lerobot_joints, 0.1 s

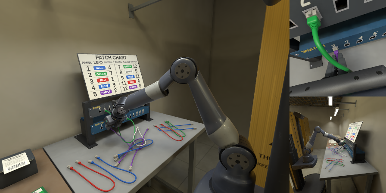R joints -18 37 78 -28 26 40, 678 148 935, 68 0 -73, -1 -100 0, 5. Torso joints 404. Base. Camera -26 585 1298, 67 -71 -22, -74 -68 -3
{"j1.pos": -17.7, "j2.pos": 37.2, "j3.pos": 77.7, "j4.pos": -28.3, "j5.pos": 26.3, "j6.pos": 39.6, "grip.pos": 5, "t1.pos": 403.8, "forward.pos": 0.0, "left.pos": 0.0, "turn_left.pos": 0.0}

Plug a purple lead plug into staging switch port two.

{"j1.pos": -17.6, "j2.pos": 37.4, "j3.pos": 77.5, "j4.pos": -28.8, "j5.pos": 25.9, "j6.pos": 40.0, "grip.pos": 0, "t1.pos": 403.8, "forward.pos": 0.0, "left.pos": 0.0, "turn_left.pos": 0.0}
